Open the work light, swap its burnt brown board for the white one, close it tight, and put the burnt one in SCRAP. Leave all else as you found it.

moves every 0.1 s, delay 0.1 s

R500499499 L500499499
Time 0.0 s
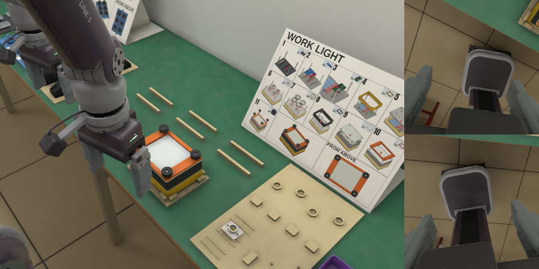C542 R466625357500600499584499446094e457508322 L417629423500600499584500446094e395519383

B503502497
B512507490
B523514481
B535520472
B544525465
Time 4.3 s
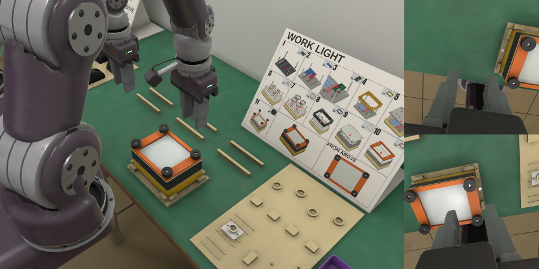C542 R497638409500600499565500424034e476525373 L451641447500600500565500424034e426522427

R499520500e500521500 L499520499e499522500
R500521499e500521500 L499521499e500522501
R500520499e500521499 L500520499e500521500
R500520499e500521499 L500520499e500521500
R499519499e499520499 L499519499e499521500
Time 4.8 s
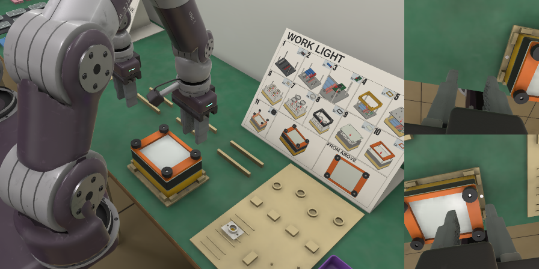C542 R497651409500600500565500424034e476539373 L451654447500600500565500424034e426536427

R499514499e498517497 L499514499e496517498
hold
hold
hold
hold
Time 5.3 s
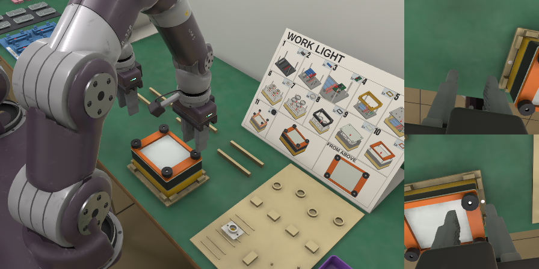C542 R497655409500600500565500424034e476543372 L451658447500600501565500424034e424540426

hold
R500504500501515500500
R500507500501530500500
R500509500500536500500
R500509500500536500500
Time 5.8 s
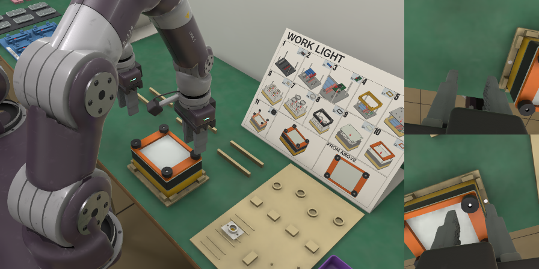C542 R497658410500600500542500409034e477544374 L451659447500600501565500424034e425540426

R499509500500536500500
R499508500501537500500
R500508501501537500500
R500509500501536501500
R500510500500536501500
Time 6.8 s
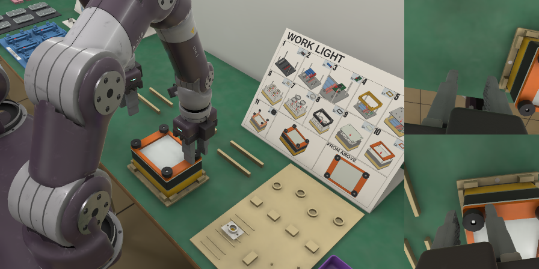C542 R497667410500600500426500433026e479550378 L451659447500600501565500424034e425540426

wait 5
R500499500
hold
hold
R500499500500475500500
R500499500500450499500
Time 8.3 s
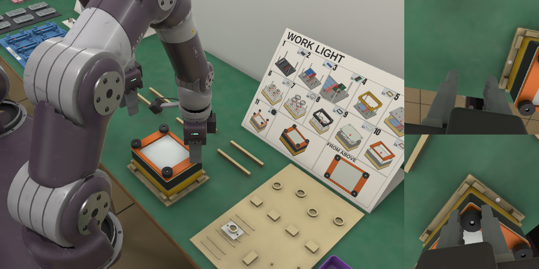C542 R497667410500600500511500401025e479550378 L451659447500600501565500424034e425540426

R500499499501439499500
R500499499501439499500
R500499499500439499500
R500499499500439499500
R500499499501439498500
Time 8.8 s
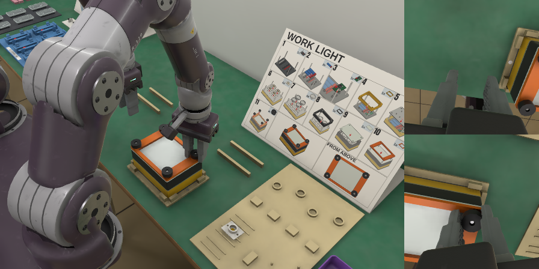C542 R497667411499600500594501466025e479550378 L451659447500600500565500424034e425540426

R500499499501439498500
R500499499500439498500
R500499499500439498500
R500499499500439498500
R500499499501439498500
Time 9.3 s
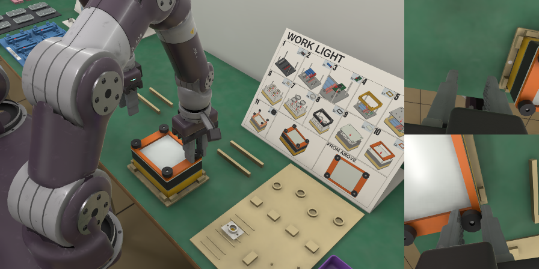C542 R497667411499600500572500569025e479550378 L451659447500600501565500424034e425540426

R500499499501439498500
R500499500501439499500
R500499500501439499500
R500499500501439499500
R500499500501448499510
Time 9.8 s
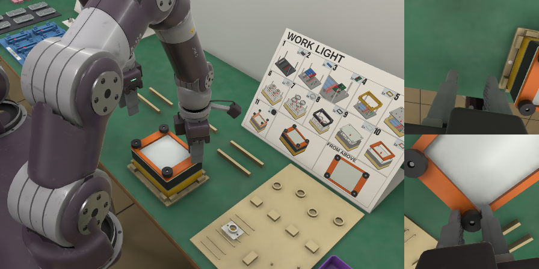C542 R497666410500600500469500595025e478550378 L451659447500600501565500424034e425540426

R500499500501489499509
R500500499501534500500
R500500499500557501500
R500499499500561501500
R499499499500562501500
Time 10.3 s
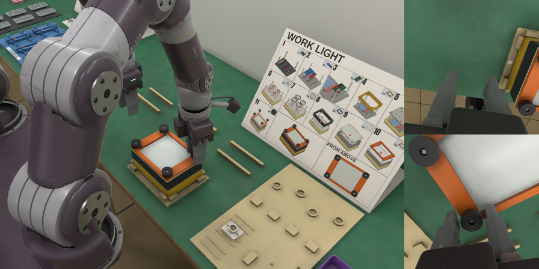C542 R497667411500600500483500599034e479550378 L451659447500600501565500424034e425540426

R499499499500562500500
R499499499500561500500
R499499499500561501500
R499500499500562501500
R500500499500562501500
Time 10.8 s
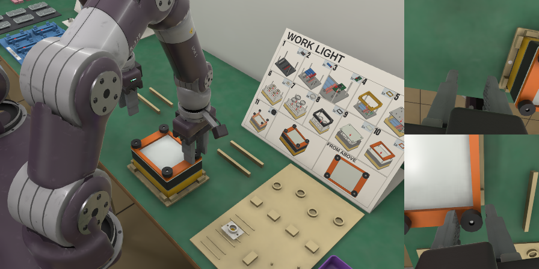C542 R497666411500600501574499567034e478550378 L451659447500600501565500424034e425540426

R500499499500561501500
R500499499500561501500
R499499499500561501500
R499499499500561501500
R499499499500562500500
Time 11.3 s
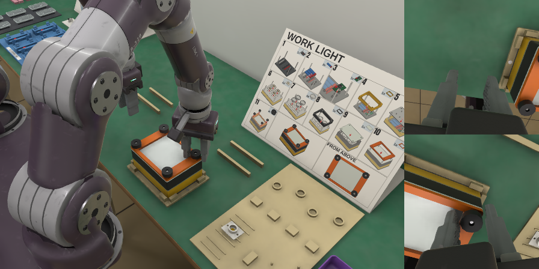C542 R497666411500600500592500462034e478550378 L451659447500600501565500424034e425540426

R500500499500562500500
R499500499501561501500
R499499499501561501500
R500499499500561501500
R500499500500561501500
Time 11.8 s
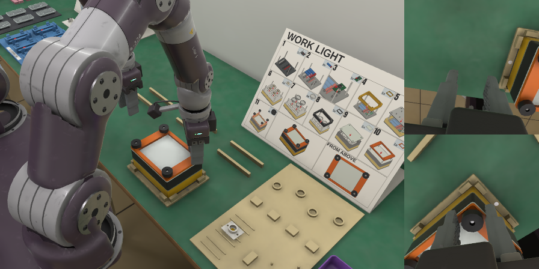C542 R497667410500600501505501400034e478550377 L451659447500600501565500424034e425540426

R500499500500562501500
R499499499500562500500
R499499499500561500500
R499499499501561500500
R500499499501561501500e502498503 Le499500500
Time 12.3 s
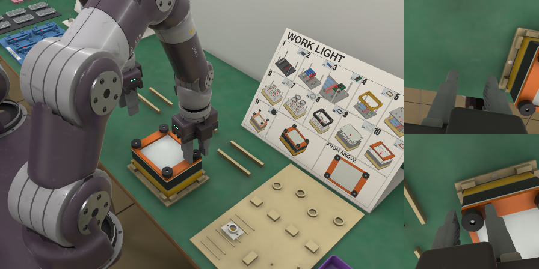C542 R497666411500600500407500462034e478550377 L451659447500600501565500424034e425540426

R500500499500553501482
R500500500500512500500
R500500500500467499500
R500500500500443499500
R500500500500437499500
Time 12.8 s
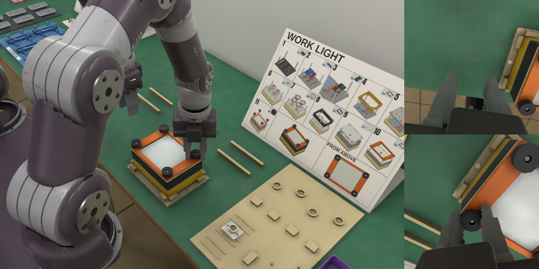C542 R497666410500600500401500483025e479550378 L451659447500600501565500424034e425540426

R500500500501437499500
R500500500501437498500
R500500500501437498500
R500500500500437499500
R500500500500438499500
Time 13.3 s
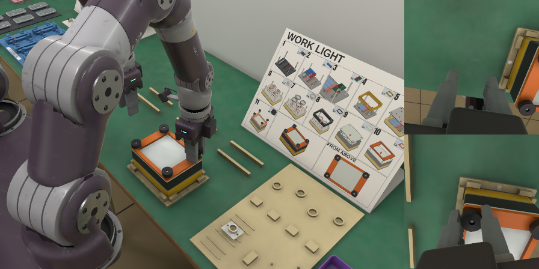C542 R497666410500600500463500407025e479550378 L451659447500600501565500424034e425540426

R500500500501438499500
R500500500501437499500
R500500500501437499500
R500500500501438499500
R500500500501438499500
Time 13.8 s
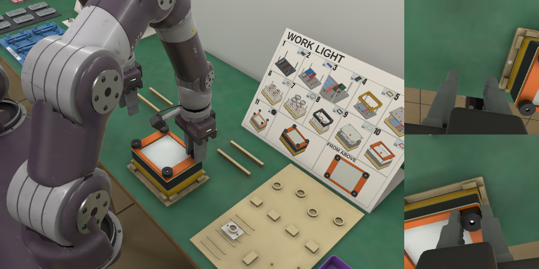C542 R497666410500600500575500434025e479550378 L451659447500600501565500424034e425540426

R500500500501437499500
R500500500501437498500
R500500500500438498500
R500500500500438498500
R500500500500438498500
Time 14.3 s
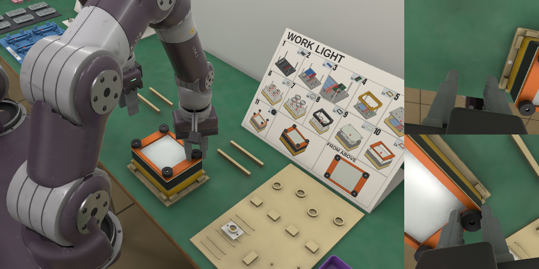C542 R497666410499600500596500529025e479550378 L451659447500600501565500424034e425540426

R500500500501437499500
R500499500501437499500
R500499500501438498500
R500500500501438498500
R500500500501438499500
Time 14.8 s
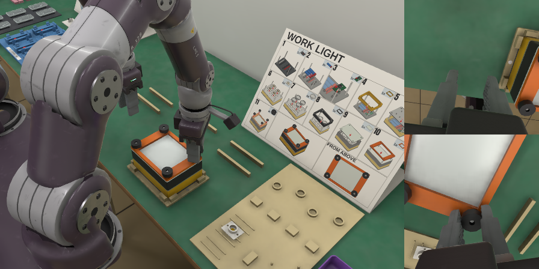C542 R497666410500600500504500600025e478550378 L451659447500600501565500424034e425540426

R500500500501439499500
R500500500501443499500 L500500500
R500500500501463499500
hold
R500500500501498500500
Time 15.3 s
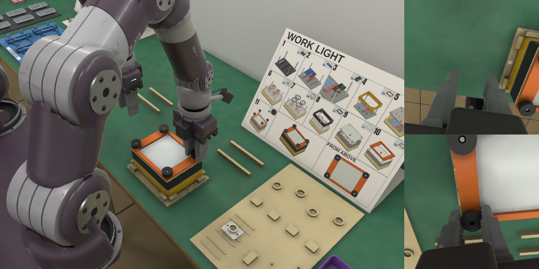C542 R497666410500600500425500566025e478550378 L451659447500600500565500424034e425540426

hold
hold
R500499499500500500500
hold
hold
hold
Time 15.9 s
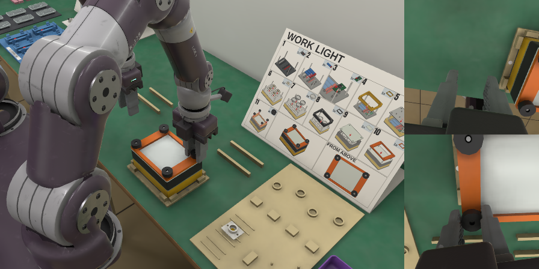C542 R497666410500600500424500565025e478550378 L451659447500600501565500424034e425540426

R500499499500500500500
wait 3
R500499499500505500510
R500499500501527500509
R500500500501549501500
R500500499500559501500
R500499499500561501500 L499499499
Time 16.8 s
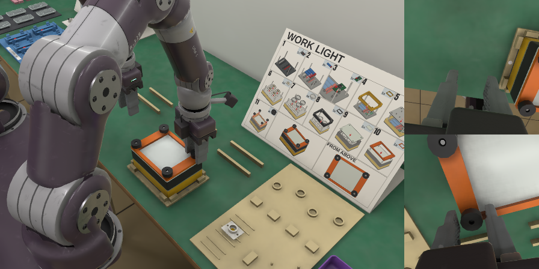C542 R497666411500600501452499588034e478550378 L451659447500600501565500424034e425540426

R499499499500561501500
R499499499500561501500
R499499499500562501500
R500499500500562500500
R500500499500561501500
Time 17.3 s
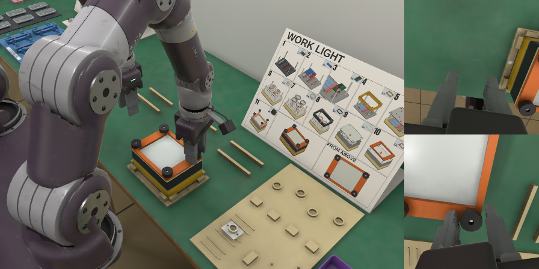C542 R497666411500600501558499581034e479550377 L451659447500600501565500424034e425540426

R499500499500561501500
R499499499500561501500
R499499500500561501500
R500499500500562501500
R500499499500562501500
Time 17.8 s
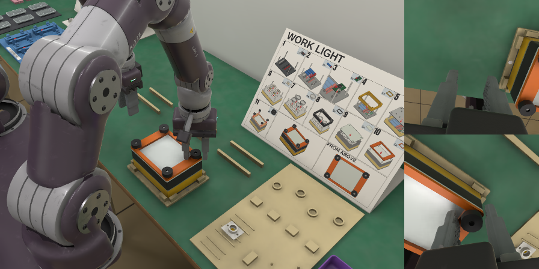C542 R497666411500600501596500472034e478550378 L451659447500600501565500424034e425540426

R500499499500561501500
R499500499500561501500
R499500499500561501500
R499499499500561500500
R500499499500562500500
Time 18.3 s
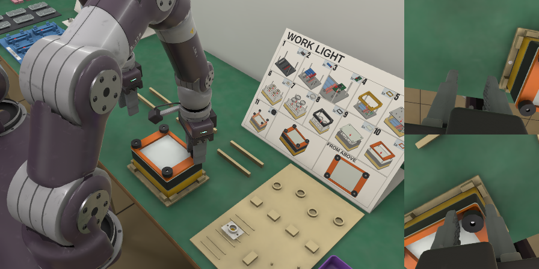C542 R497666411500600500528500404034e479550378 L451659447500600501565500424034e425540426

R499499499501562501500
R499499499501561501500
R500499499500561501500
R500499500500561500500
R500499500500561500500
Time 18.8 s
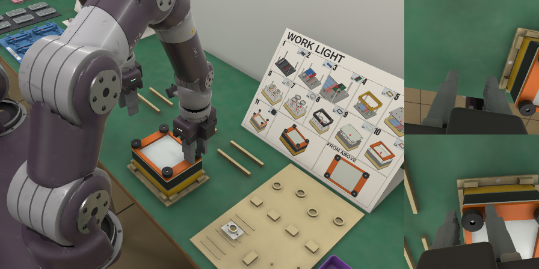C542 R497666411500600500425500434034e479550378 L451659447500600501565500424034e425540426

R499499499500561500500
R499499499501554501482
R499499499501512500500
R500499499500466499500
R500499499500443499500
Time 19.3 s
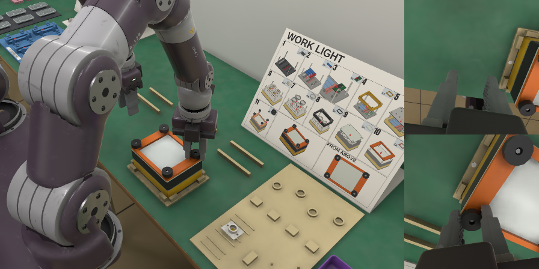C542 R497666411500600501400500503025e478550377 L451659447500600501565500424034e425540426

R500499499500439499500
R500499499500438499500
R501499500500438498500
R501499500501438498500
R501499500501439499500
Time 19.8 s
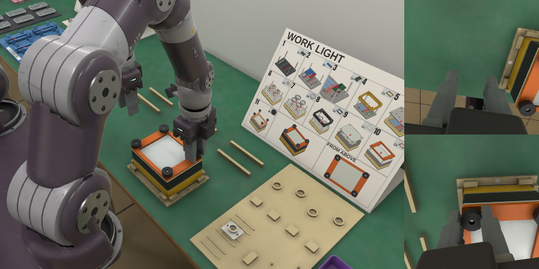C542 R497666410499600500443500417025e478550378 L451659447500600501565500424034e425540426

R501499500501439499500
R501499500501438499500
R501499500501438499500
R501499500501439498500
R501499501501439498500
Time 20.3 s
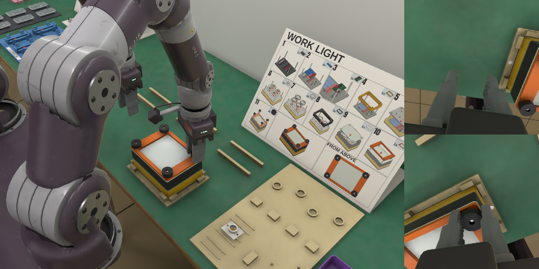C542 R497666410499600500550500413025e478550377 L451659447500600501565500424034e425540426

R501499501501438499500
R501499501501438499500
R500499501501439499500
R500499501501439499500
R500499501501438498500
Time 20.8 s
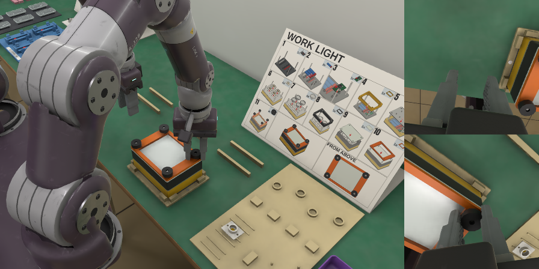C542 R497666410499600500600501507025e478550377 L451659447500600501565500424034e425540426

R500499501501438498500
R500499501501439498500
R500499501501439499500
R500499501501438499500
R500499500501438499500
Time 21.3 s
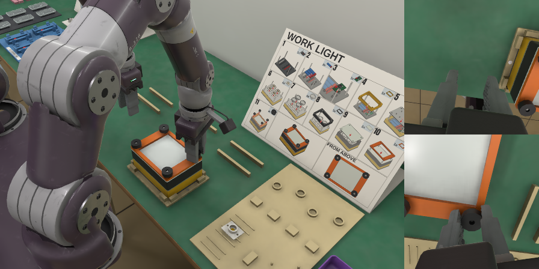C542 R497666410499600499537501593025e478550377 L451659447500600501565500424034e425540426

R500499500502438499500
R500499500502439499500
R500499500501447499510
R500499500501488500509
R499500500501533500500
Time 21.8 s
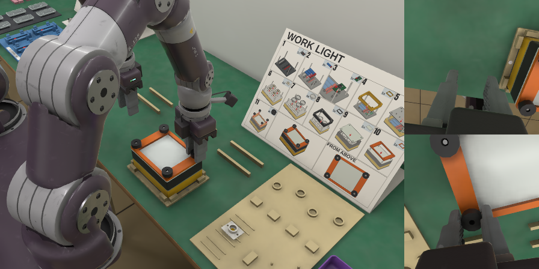C542 R497666411500600500435500576030e478550377 L451659447500600501565500424034e425540426

R499500499501557500500
R499499499500562501500
R499499499500562501500
R500499499500562501500
R500499499500561501500
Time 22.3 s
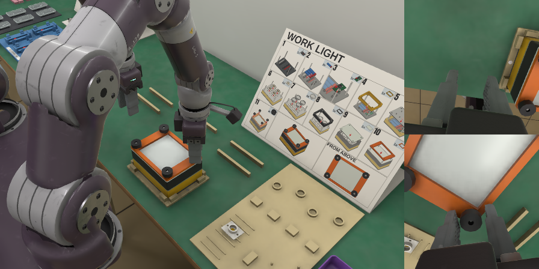C542 R497666411500600501517500599034e478550377 L451659447500600501565500424034e425540426

R500499499500561501500
R499500499500561500500
R499500499500562500500
R499499499500562501500
R499499499500562501500
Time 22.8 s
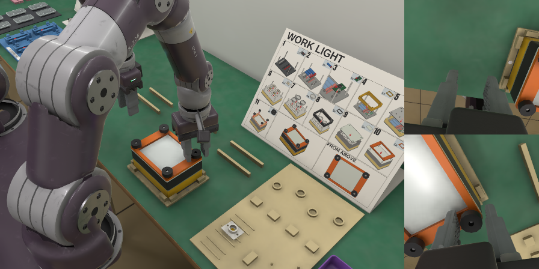C542 R497666411501600501596499528034e478550377 L451659447500600501565500424034e425540426

R500499499500561501500
R500499499501561501500
R500499499501561501500
R499500499500561501500
R499500499500561501500
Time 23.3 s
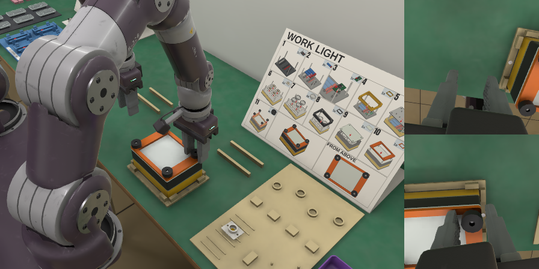C542 R497666411500600501566500425034e478550377 L451659447500600501565500424034e425540426

R499499500500562501500
R499499500500562501500
R500499499500561501500
R500499499501561500500
R500499499501561500500
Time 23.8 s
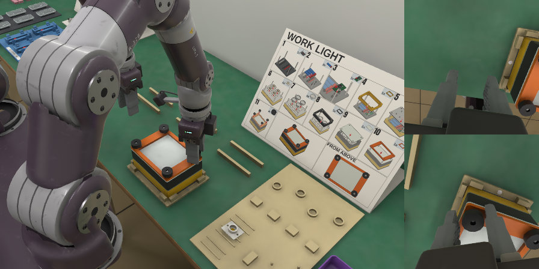C542 R497666411500600500461500408034e478550377 L451659447500600501565500424034e425540426

R499499499500561501500
R499499499500561501500
R500499500500562500500
R500500499500557500500
R499500499500536500500
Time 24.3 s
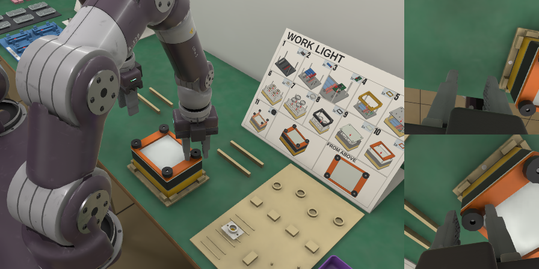C542 R497666411500600500400500506034e478550377 L451659447500600501565500424034e425540426

R499499499500514500500
hold
hold
R500499499500475500482
R500499499500450500500
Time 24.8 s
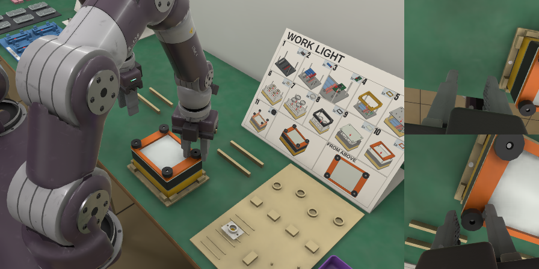C542 R497666411500600500404500527034e478550377 L451659447500600501565500424034e425540426

R500500500501439499500
R500499500501438499500
R500499500500438499500
R500499500500438499500
R501499500500439499500
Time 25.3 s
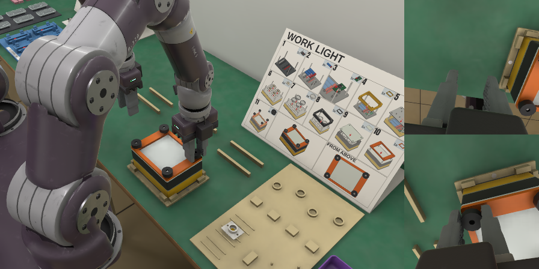C542 R497666410500600500435500424025e478550377 L451659447500600501565500424034e425540426

R501499500501439499500
R501499500501438498500
R501499500501438498500
R501499500501438499500
R501499501500439499500
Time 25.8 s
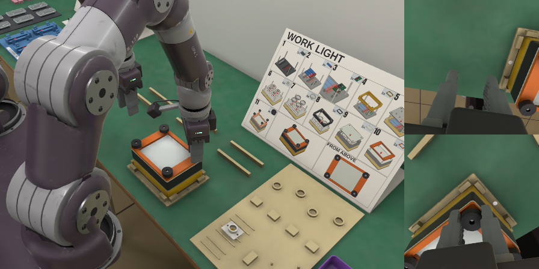C542 R497666410500600500529500404025e478550377 L451659447500600501565500424034e425540426

R501499501501439499500
R501499501501438499500e501498503 Le499500500
R500499501501438498500
R500499501501439498500
R500499501501439499500
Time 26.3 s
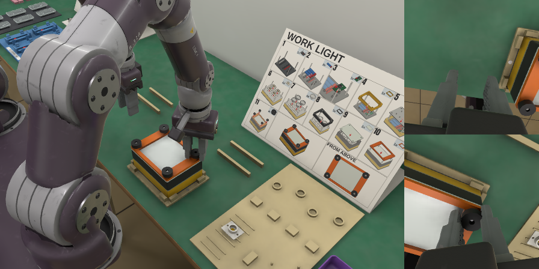C542 R497666410500600500600500496025e478550377 L451659447500600501565500424034e425540426

R500499501500439499500
R500499501501439498500
R500499501501438498500
R500499501501438498500
R500499501501438499500
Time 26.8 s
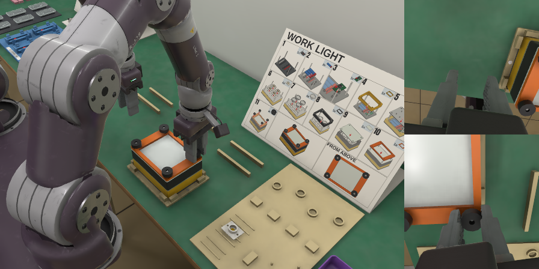C542 R497666410500600500556501583025e478550377 L451659447500600501565500424034e424540426

R500499500501439499500
R500499500501439499500
R499499500501438499500
R499499500501446499510
R500499500501488500500
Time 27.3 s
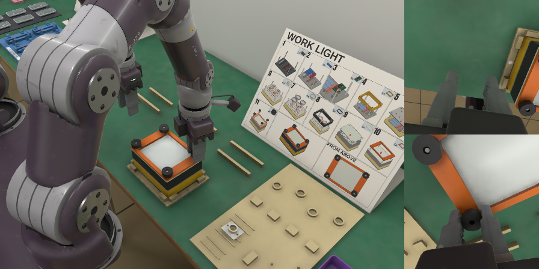C542 R497666411500600500450500586025e478550377 L451659447500600501565500424034e424540426

R500500499501534500500
R499500499501557501500
R499499499500562501500
R500499499500562501500
R500499499500562501500
